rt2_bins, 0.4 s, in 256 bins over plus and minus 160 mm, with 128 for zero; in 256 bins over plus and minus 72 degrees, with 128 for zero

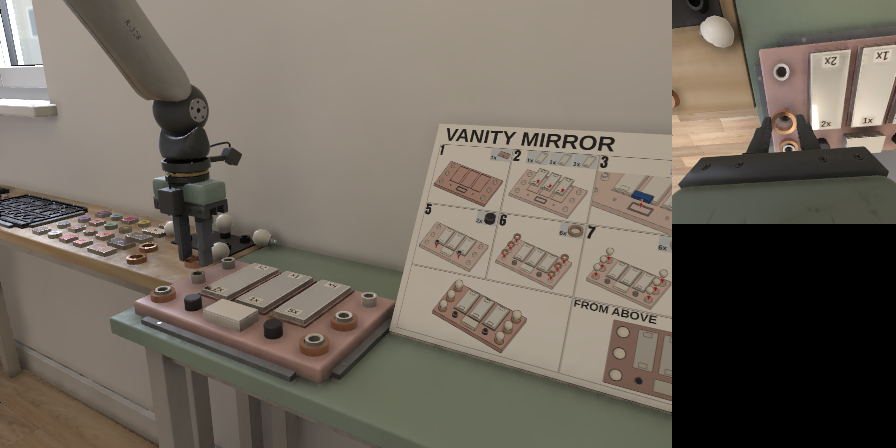R 364 357 786, 0 0 -100, 77 -64 0, 34. Base. Camera 489 -390 1061, 12 95 -30, 99 -13 -1

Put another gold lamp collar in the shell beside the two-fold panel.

0 129 127 124 128 128 128 198 128 128 128
